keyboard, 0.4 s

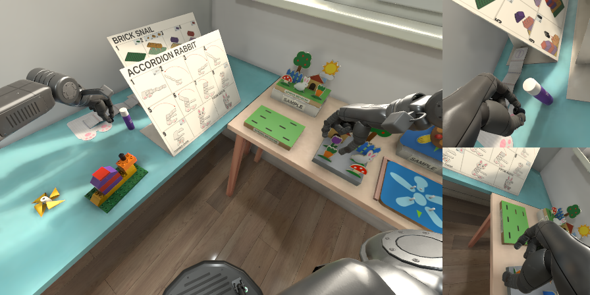R 314 339 304, 0 100 -1, -39 0 92, 28, tips 15 17 124, 15 76 125, 6 44 74, -10 40 66, -21 39 60. L -375 459 485, -1 100 1, 6 1 -100, 1, tips 15 -36 124, 15 -61 125, 6 -44 69, -10 -40 61, -21 -40 55. Base. Camera 1272, 4 78 62, 100 -6 0

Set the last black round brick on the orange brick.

L> d41 r51 s62 e5 x1 thumb 0 -1 0 middle 0 0 -3 ring 0 0 -1 little -1 -1 -2
